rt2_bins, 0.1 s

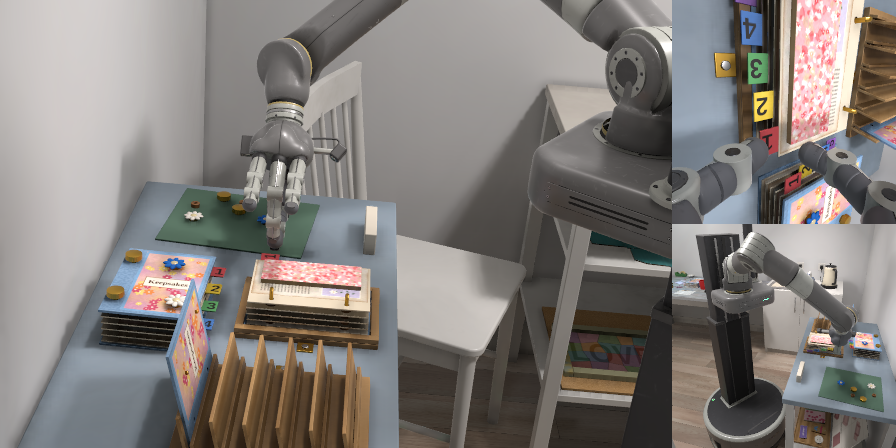R 511 271 93, -38 52 -76, -42 64 64, 24, tips 0 -25 176, 30 123 158, 0 22 178, -30 124 158. Base. Camera -428 1441 866, 51 -73 -45, -79 -60 7

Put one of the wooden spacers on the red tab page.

0 128 128 129 128 128 128 216 128 128 128 128 128 128 128 128 128 128 129 127 128 128 128
